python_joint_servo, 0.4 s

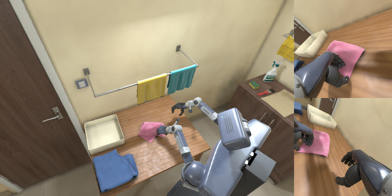R joints 66 44 -63 83 65 -63 -26, 557 -297 897, 11 18 -98, 90 39 17, 53, tips 15 13 124, 21 80 126, 4 80 125, -13 81 122, -28 83 109. L joints -64 36 37 67 -46 -66 53, 530 -93 820, 7 -11 -99, -96 -28 -3, 35, tips 15 -22 124, 21 -72 126, 4 -72 126, -12 -73 122, -28 -75 109. Torso joints 598. Base. Camera 9 609 2159, 50 -48 -72, -69 -72 0
right.servo_j([1.147, 0.766, -1.097, 1.455, 1.131, -1.098, -0.446])
right.gripper.move(0.053)
right.move_thumb(0.015, 0.013, 0.124)
right.move_index(0.021, 0.080, 0.126)
right.move_middle(0.004, 0.080, 0.125)
right.move_ring(-0.013, 0.081, 0.122)
right.move_little(-0.028, 0.083, 0.109)
left.servo_j([-1.114, 0.634, 0.638, 1.164, -0.805, -1.146, 0.923])
left.gripper.move(0.035)
left.move_thumb(0.015, -0.022, 0.124)
left.move_index(0.021, -0.072, 0.126)
left.move_middle(0.004, -0.072, 0.126)
left.move_ring(-0.012, -0.073, 0.122)
left.move_little(-0.028, -0.075, 0.109)
torso.move(0.598)
base.move(0.000, 0.000, 0.000)

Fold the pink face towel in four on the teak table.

right.servo_j([1.142, 0.767, -1.095, 1.452, 1.135, -1.097, -0.450])
right.gripper.move(0.052)
right.move_thumb(0.015, 0.012, 0.124)
right.move_middle(0.004, 0.081, 0.125)
right.move_ring(-0.012, 0.081, 0.121)
left.servo_j([-1.099, 0.625, 0.637, 1.118, -0.811, -1.104, 0.954])
left.gripper.move(0.036)
left.move_thumb(0.015, -0.021, 0.125)
left.move_ring(-0.012, -0.074, 0.122)
